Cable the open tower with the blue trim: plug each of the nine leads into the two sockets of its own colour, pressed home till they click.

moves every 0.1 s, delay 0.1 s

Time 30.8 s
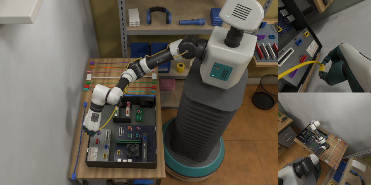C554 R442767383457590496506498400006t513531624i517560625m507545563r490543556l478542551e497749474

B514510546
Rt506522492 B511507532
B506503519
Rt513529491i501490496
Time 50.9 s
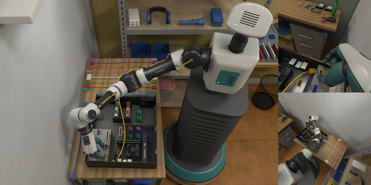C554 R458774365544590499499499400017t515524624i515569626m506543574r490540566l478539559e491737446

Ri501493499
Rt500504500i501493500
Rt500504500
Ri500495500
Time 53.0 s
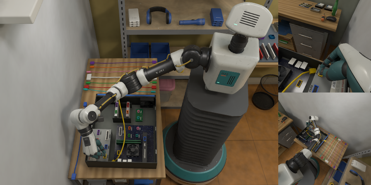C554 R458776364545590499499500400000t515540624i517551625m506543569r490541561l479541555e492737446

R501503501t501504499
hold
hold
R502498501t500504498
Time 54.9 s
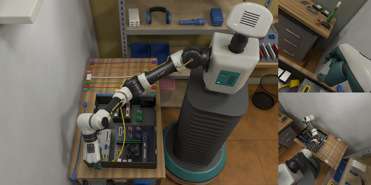C554 R457772351515598490505489401017t515525625i515569626m507543574r490540566l478539560e495742442

R502493501e500495499
R501486501e501488499
R501477501499499501500e502480498
R502473501e502476497
R502469501e502474497
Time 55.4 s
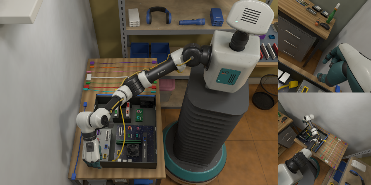C554 R457767351514598489506488401017t515525625i515569626m507543574r490540566l478539560e495738442

R502473501e502476496
R501477501e502478497
R501480501e502479497
R501479501e502478497
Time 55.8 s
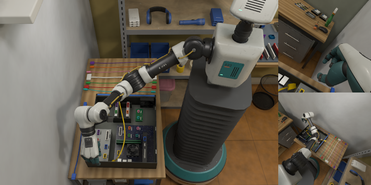C554 R457756351514598489506488401017t515525625i515569626m507543574r490540566l478539560e496728441

R502478501e502478497
R502478501e502478497
R502478501e502478497
R502479500e502478498
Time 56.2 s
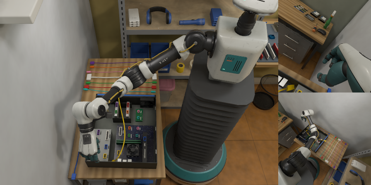C554 R457748351514598489506488401017t515525625i515569626m507543574r490540566l478539560e496719440

R502483501e502479498
R501491501e502487498
hold
hold
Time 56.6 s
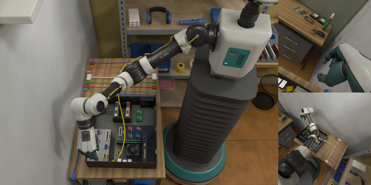C554 R457741351514598489506488401017t515525625i515569626m507543574r490540566l478539560e497711440

hold
hold
hold
B504502495
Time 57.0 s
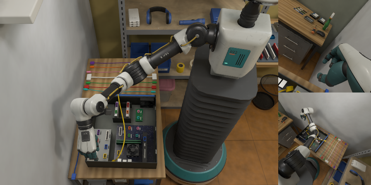C554 R457742351514598489506488401017t515525625i515569626m507543574r490540566l478539560e497712440

R502497501 B512505483
B523509467
R502499497501500500500 B533512454
B540514446
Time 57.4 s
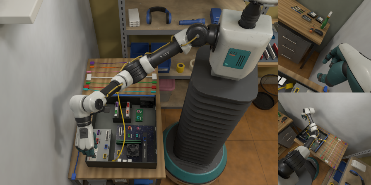C554 R453741354514598488502487401017t515525625i515569626m506543574r490540566l478539560e497712440

B542515444
B540515446
B534513453
B524509466
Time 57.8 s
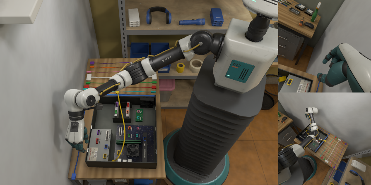C554 R441742361512598487486489402017t515525625i515569626m507543574r490540566l478539560e498712440

B513504481
hold
hold
hold
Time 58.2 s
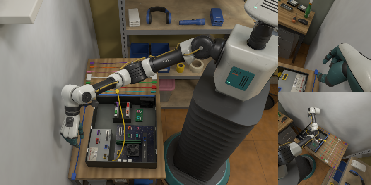C554 R436742365511598486480489403017t515525625i515569626m507543574r490540566l478539560e498712442

hold
hold
hold
hold
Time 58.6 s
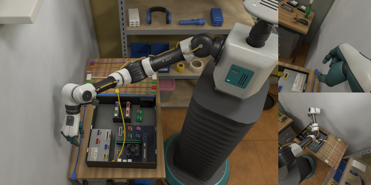C554 R436742366511598486480488403017t515525625i515569626m507543574r490540566l478539560e499712441

hold
hold
hold
R504506506504501500500
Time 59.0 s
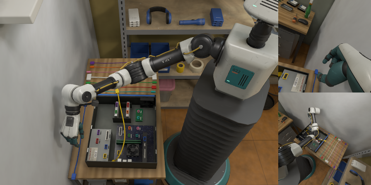C554 R436742365511598486480489403017t515525625i515569626m507543574r490540566l478539560e499712441

R505515512508503500500
R508525521513505500500
R509531529517506501500
R512536538522508502500
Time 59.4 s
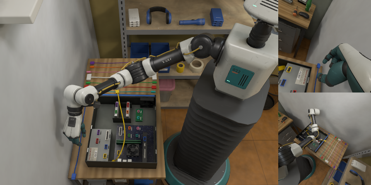C554 R437748370511599496476498403017t515525625i515569626m507543574r490540566l478539560e500714443

R513537543524510503500
R515536547525512504500
R515532550525513506500
R516526551525513508500
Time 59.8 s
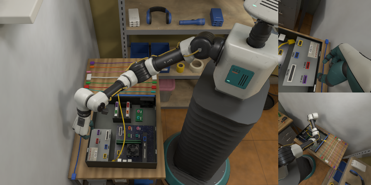C554 R442764389508596526463528411017t515525625i515569626m507543574r490540566l478539560e505721450

R517521553524514510500
R518515551523514513500
R519510551522514515500
R521505550520513516500
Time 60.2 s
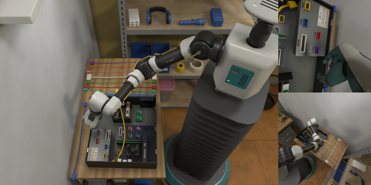C554 R448773411504583555441547434017t515525625i515569626m507543574r490540566l478539560e512726461

R521499548518513518500
R523493546517512521500
R525489543515512523500
R527483540512511524500
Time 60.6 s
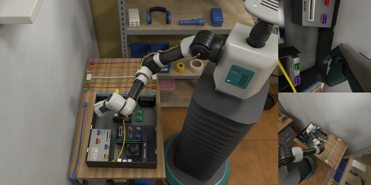C554 R456773432496566575419542459017t515525625i515569626m507543574r490540566l478539560e520729473

R528480537510509525500
R527477533508507524500
R525478527506506522500
R520480519504504518500
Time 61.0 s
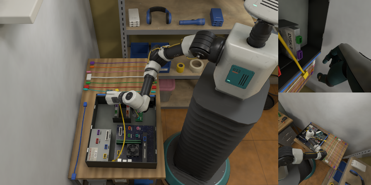C554 R466765448486553584405515474017t515525625i515569626m507543574r490540566l478539560e529728486

R515485512502502513500
R508491505501501507500
hold
hold
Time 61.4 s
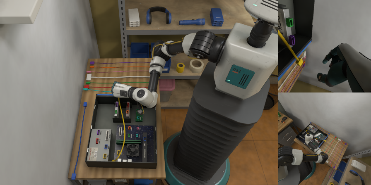C554 R472759455479547586403496478017t515525625i515569626m507543574r490540566l478539560e533726492

hold
hold
hold
R500499498
R500500497
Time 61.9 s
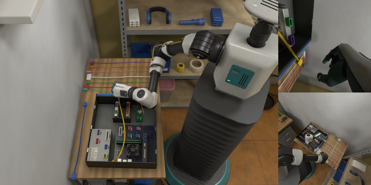C554 R472759455479547586402496478017t515525625i515569626m507543574r490540566l478539560e534726492

hold
hold
hold
R499501500498499502500
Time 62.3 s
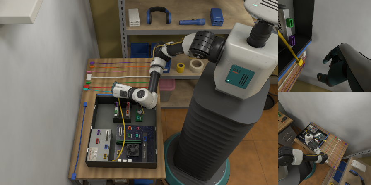C554 R472759454479546586402496478017t515525625i515569626m507543574r490540566l478539560e534727491

R498505503495497504500
R497510506490495507500
R498514507486494507500
R500516506484494506500
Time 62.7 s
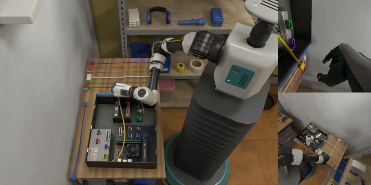C554 R470763456472553580404487474017t515525625i515569626m507543574r490540566l478539560e533722496

R503517505484495504500
R505514504486496502500
R505510502489497500500
R503505500
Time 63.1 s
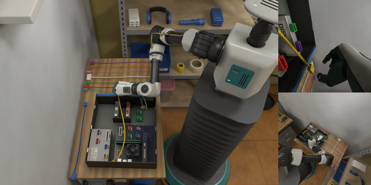C554 R471770458464567565407477472017t515525625i515569626m507543574r490540566l478539560e530710504

hold
R501499498
hold
hold
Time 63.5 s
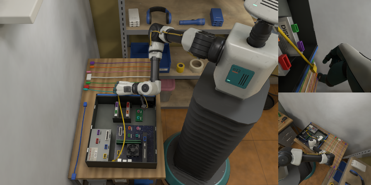C554 R472771458464569563407477472017t515525625i515569626m507543574r490540566l478539560e529706505

R498501499503501501500
R497505499505501501500
R497512500505501501500
R496517501504501501500
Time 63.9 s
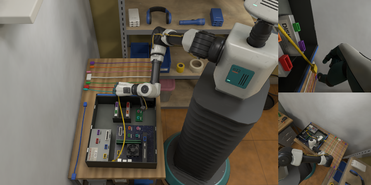C554 R471773459464566566407477472017t515525625i515569626m507543574r490540566l478539560e533712504

R496518502
R497514502501500500500
R499507501
hold
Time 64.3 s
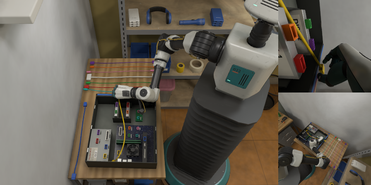C554 R469780460464564568407478472017t515525625i515569626m507543574r490540566l478539560e540721501

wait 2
Rt500505500i500495500
hold
Rt500505500i500495500
Rt500505500i500495500
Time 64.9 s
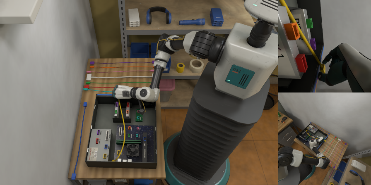C554 R469780460464564568407477472011t515528625i515566626m507543574r490540566l478539560e540721501

Rt500504500i500495500
Rt500501499i500498499
Rt501510497i502490497m500500499r500500499l501500499
Rt502519494i504481493m500500497r500500497l501500497
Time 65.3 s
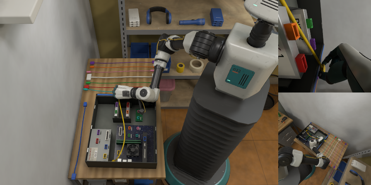C554 R469780460464564568407477472008t515530625i515563626m507543574r490540566l478539560e540721501

Rt502524491i504476490
R500499498m500500497r500500497l501500497
Rt503524491m500500497r500500497l501500497
Rm500500497r500500497
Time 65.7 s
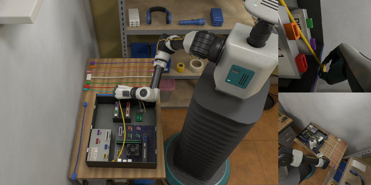C554 R469780460464564568407478472005t515532624i515561625m507543571r490540563l479539557e540721501

Rm500500497r500500497l500500498
Rm500500497r500501497l500500498
hold
Rm500500497r500501498l500501498
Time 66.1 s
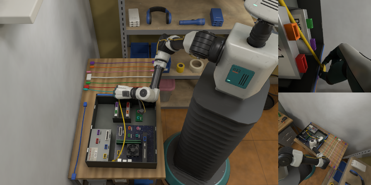C554 R469780460464564568407477472005t515532624i516561625m507544567r490540559l479539553e540721501

hold
R501495498
R502488496m500501498r499501499l500501499
R505479494
R507470491
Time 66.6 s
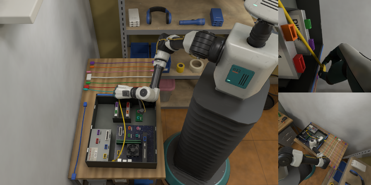C554 R469778460464564568407477472005t515532624i516561625m507544564r490541557l479540552e539720501

R504464485502499501500i504477491r500502499l500501499
R495462477504498502500
R487464471505497504500
R481465469506497505500
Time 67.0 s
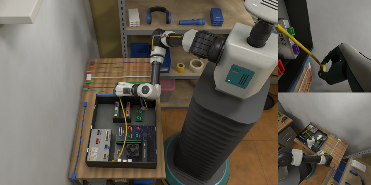C554 R470765454462562568408477470006t515532624i518561625m507545563r490543556l478542551e531714501

R480464469507498506500
R481463471507499506500
R484464473507499505500
R487466477506500504500
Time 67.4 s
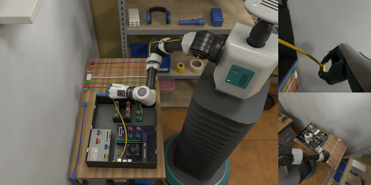C554 R462750442456553572410473465006t515532624i519561626m507545563r490543556l478542550e528722492

R490471482505500503500t505524491
R493477487504500503500
R496485491
R499493496
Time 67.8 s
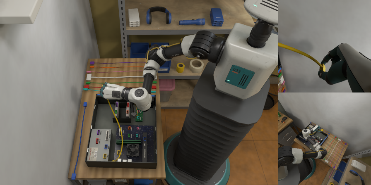C554 R457738435453545576412472463006t516532624i519561626m507545563r490543556l478542550e525727483

hold
R501499499
hold
B498502502
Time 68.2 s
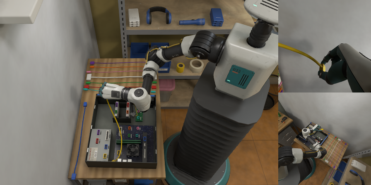C554 R457737434453545576412471462006t516532624i519561626m507545563r490543556l478542550e525727482

B493509506
Rt505524491 B486518513
B478527519
B472534525
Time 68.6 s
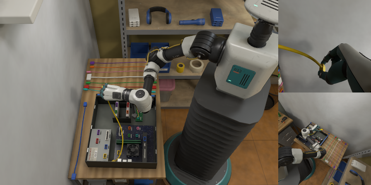C554 R459738432452545575412472461006t516532624i519561626m507545563r490543556l478542550e528728481

B467539528
B466541529
B466541529
B469537528
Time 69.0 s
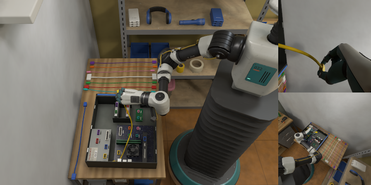C554 R481736425446545571416471454006t517532624i519561626m507545563r490543556l478542550e544728479

B473532524
B479524518
B487516511
hold
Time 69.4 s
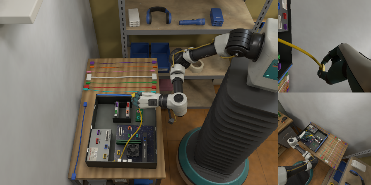C554 R498737420441545567419471449006t517532624i519561625m507545563r490543556l478542550e557727478

hold
hold
hold
hold
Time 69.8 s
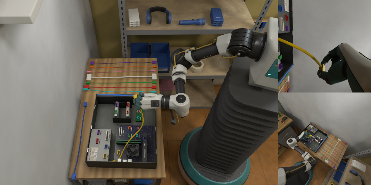C554 R499737419441545567420471448006t517532624i519561625m507545563r490543556l478542550e558727477

hold
Rt505525490
hold
hold
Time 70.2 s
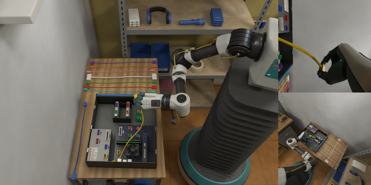C554 R500737419441545567420471448006t518532624i519561626m507545563r490543556l478542550e559728477

Rt502524491
hold
R501497498
R497493494
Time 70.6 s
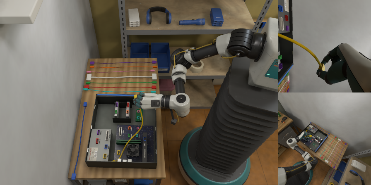C554 R499737419441545567420471448006t520532624i518561626m507545563r490543556l478542550e559727477

R491488489499501500500
R485482484498501500500
R480475480497501500500
R477469478496501499500t500524491
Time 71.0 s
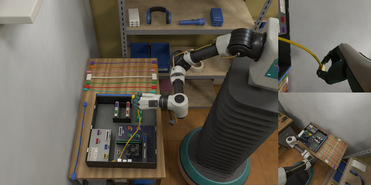C554 R496733416441546567419471449006t520532624i518561626m507545563r490543556l478542550e556727473

R475464478496501499500
R475461481496501499500
R476458483496501499500
R477456486495501499500
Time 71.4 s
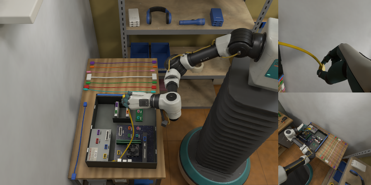C554 R486720407443550565418469452006t519532624i518561626m507545563r490543556l478542550e548724462

R478455488495501499500
R479455492494501499500
R480454495494501499500
R481452498494501499500
